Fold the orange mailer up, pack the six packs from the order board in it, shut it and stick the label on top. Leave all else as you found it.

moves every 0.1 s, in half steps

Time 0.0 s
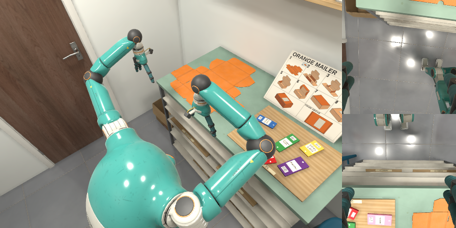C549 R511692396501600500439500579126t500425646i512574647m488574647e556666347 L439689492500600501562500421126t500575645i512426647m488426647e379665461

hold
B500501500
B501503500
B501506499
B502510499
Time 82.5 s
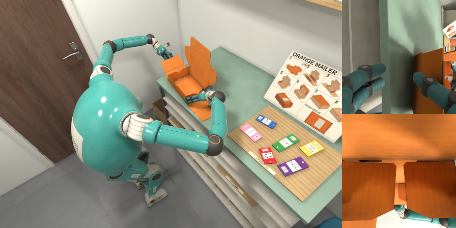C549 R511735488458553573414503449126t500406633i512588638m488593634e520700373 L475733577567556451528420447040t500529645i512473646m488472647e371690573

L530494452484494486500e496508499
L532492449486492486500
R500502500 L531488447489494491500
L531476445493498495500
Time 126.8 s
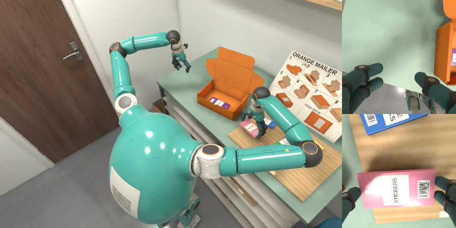C549 R577732416500600500550500413106t500435645i512558646m488559646e595675344 L493699509515598516575499434045t500531646i512469646m488469647e411652497

R502470500
hold
hold
hold
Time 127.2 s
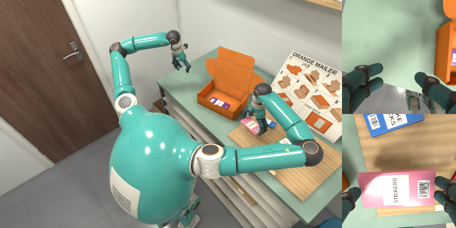C549 R577727416500600500550500413106t500435645i512558646m488559646e595674344 L493699509515598516575499434045t500531646i512469646m488469647e411652497

R497478504
R490456513500498500500
R477450537500492500500
R466460561500488500500
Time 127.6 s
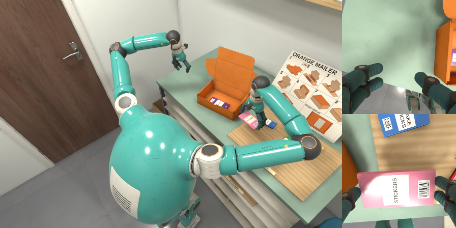C549 R574719421500600500553500415106t500435645i512558646m488559646e595672349 L493699509515598516575499434045t500531646i512469646m488469647e411652497

R456476581500486500500e490494592
R453492587500486500500
R451500587500486500500
R449500588500486500500
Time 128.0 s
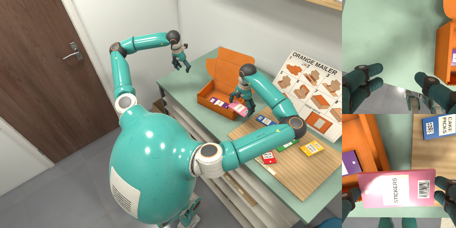C549 R565717437500600500560500420106t500435645i512558646m488559646e591672369 L493699509515598516575499434045t500531646i512469646m488469647e411652497

R449500589500484500500
R449500589502484500500
R451500587502484500500
R451502585502486500500
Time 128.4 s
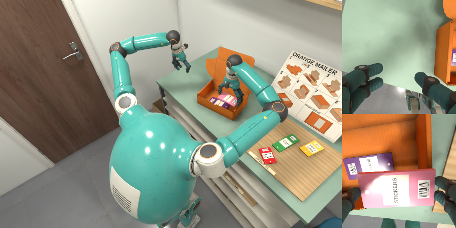C549 R554717456500600499569500428106t500435645i512558646m488559646e582673389 L493699509515598516575499434045t500531646i512469646m488469647e411652497

R453510585502486500500
R458524576502488500500
R472550550500492500500
R485570526502496500500
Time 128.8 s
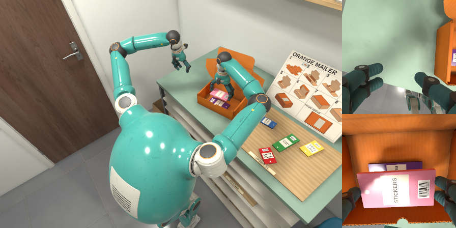C549 R546724473500600499576500434106t500435645i512558646m488559646e571675403 L493699509515598516575499434045t500531646i512469646m488469647e411652497

R497578508502498500500
R500570502
R500556500
R498540500
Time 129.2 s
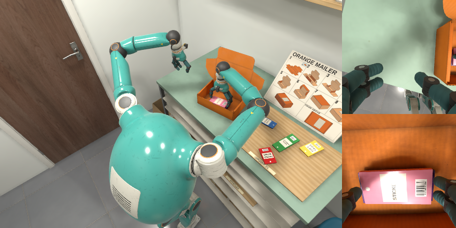C549 R545738473500600500576500435102t500438646i512556647m488558647e572683404 L493699509515598516575499434045t500531646i512469646m488469647e411652497

R500520500m500495500
Rt500502500i500498500
Rt500503500m500496500
R500508500
hold
Rt500501501i500501501m500500501
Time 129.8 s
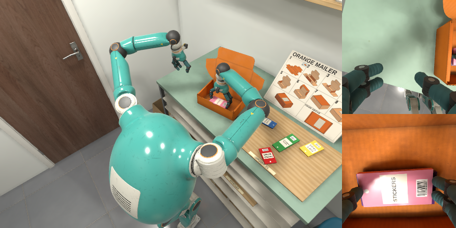C549 R545739473500600501576501435100t500439645i512556647m488556647e572684403 L493699509515598516575499434045t500531646i512469646m488469647e411652497

Rt500498501i500506501m500505501
Rt500496500i500509500m500508500
Rt500496500m500508500
Rt500497499m500505499
Rt500499500
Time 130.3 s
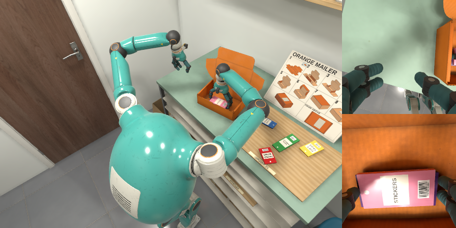C549 R545740473499600500576501435113t500434645i512564647m488564647e572685404 L493699509515598516575499434045t500531646i512469646m488469647e411652497

hold
R500498500
R500492500t500501500
R500482500
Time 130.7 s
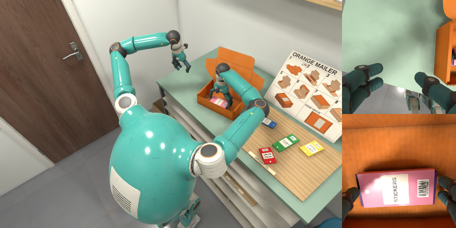C549 R545739473500600500576500435114t500434645i512564647m488565646e572684404 L493699509515598516575499434045t500531646i512469646m488469647e411652497

R500460500
R500440500
R506420497
R513414490
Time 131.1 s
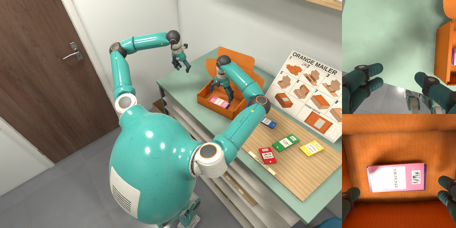C549 R546728473500600500576500435114t500434645i512564647m488565646e571678404 L493699509515598516575499434045t500531646i512469646m488469647e411652497

R537430473500502500500
R563458455
R579482443500504500500
R583494441500504500500
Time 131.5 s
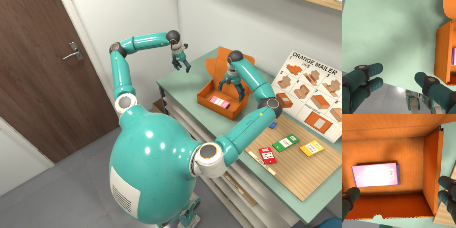C549 R557717465500600501575501434114t500434645i512564647m488565646e579673394 L493699509515598516575499434045t500531646i512469646m488469647e411652497

R581500441498504500500
R583500442498504500500
R583500442500504500500
R583500441500504500500
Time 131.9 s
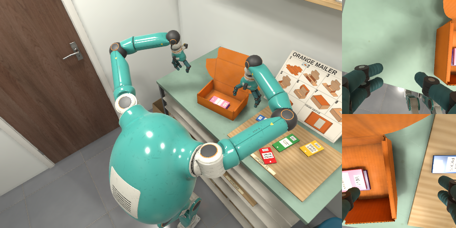C549 R577717450500600501573501431114t500434645i512564647m488565646e588673380 L493699509515598516575499434045t500531646i512469646m488469647e410652497

R581502441
R581504441498504500500e520494439
R577518445
R570534450500504498500
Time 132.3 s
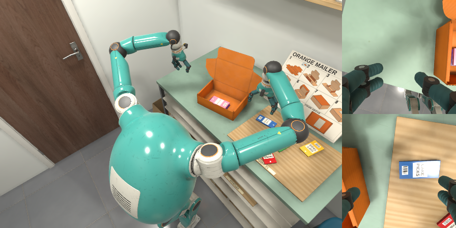C549 R594719438499600500571500430114t500434645i512564647m488565646e592673366 L493699509515598516575499434045t500531646i512469646m488469647e410651496

R554544463
R535536475
R517522488
hold
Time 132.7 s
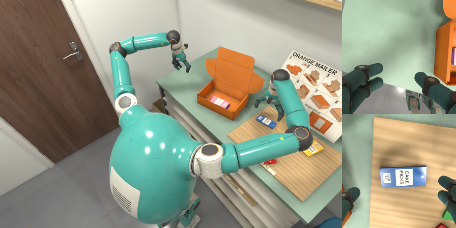C549 R600726433500600500570500429114t500434645i512564647m488565646e594676360 L493699509515598516575499434045t500531646i512469646m488469647e411651497

hold
R500500500
R500504500t500498500i500502500m500501500
R502522498
R501544496
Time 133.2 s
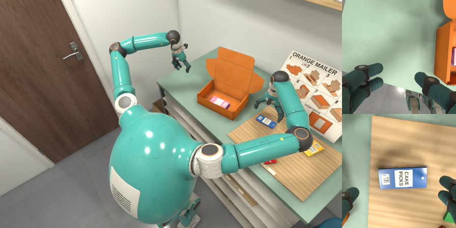C549 R601729433500600500570500429117t500432645i512566647m488566646e594677359 L493699509515598516575499434045t500531646i512469646m488469647e411651497

R501556496
R502556498
R500548498
R500536500
